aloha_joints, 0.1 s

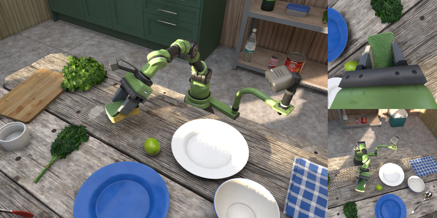R joints -13 32 51 -42 66 -165, 471 46 102, 71 -19 -68, -25 -97 0, 46. Camera 789 566 626, -52 -53 -67, -72 70 0
[-0.226, 0.555, 0.885, -0.735, 1.152, -2.876, 0.49]

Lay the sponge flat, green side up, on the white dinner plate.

[-0.334, 0.473, 1.014, -0.726, 1.102, -2.841, 0.48]
